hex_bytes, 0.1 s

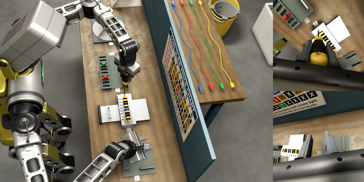R 132 1149 466, 61 65 45, 38 26 -89, 30. L 42 1142 782, 0 100 0, 74 0 -67, 33. Base. Camera 2166, 7 85 53, 100 -8 0

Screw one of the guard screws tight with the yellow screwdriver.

800800800800800800B9B80180081D80080094AFFF800800800
